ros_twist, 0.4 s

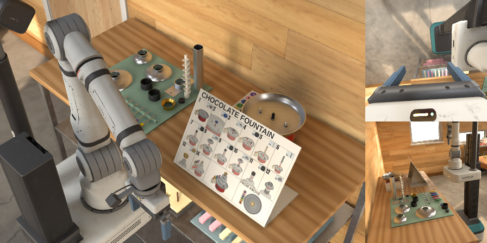R -7 -304 357, 0 -1 -100, 5 100 -1, 110. Base. Camera -453 -906 1384, 50 53 -68, 71 -71 -3

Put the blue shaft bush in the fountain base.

twist: {linear: {x: 0.116, y: 0.166, z: 0.023}, angular: {x: 0.00, y: 0.00, z: -0.28}}
gripper: {position: 0.110}
cmd_vel: {linear: {x: 0.000, y: 0.000}, angular: {z: -0.002}}
